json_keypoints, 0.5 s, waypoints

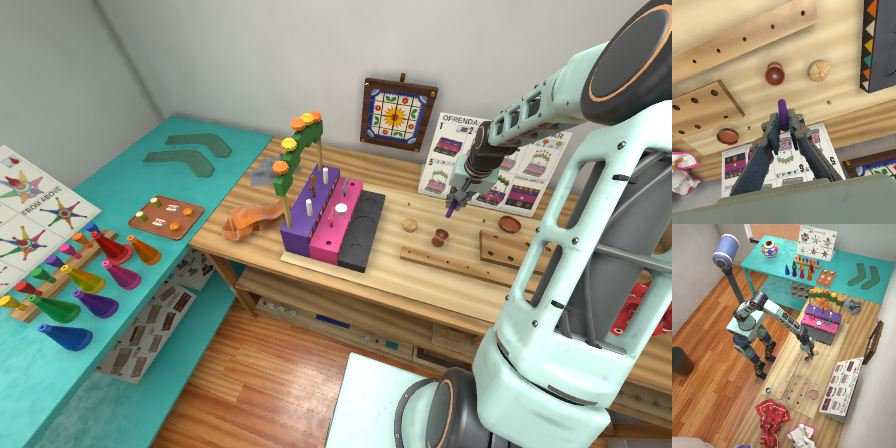R 606 -23 173, 27 -3 -96, 9 100 -1, 15. Base. Camera -9 158 752, 59 19 -79, 30 -95 0
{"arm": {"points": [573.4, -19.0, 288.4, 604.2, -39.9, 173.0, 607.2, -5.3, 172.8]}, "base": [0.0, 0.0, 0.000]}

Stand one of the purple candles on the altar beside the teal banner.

{"arm": {"points": [614.2, 163.4, 310.2, 648.5, 163.1, 194.8, 642.9, 182.3, 194.8]}, "base": [0.0, -0.2, 0.000]}
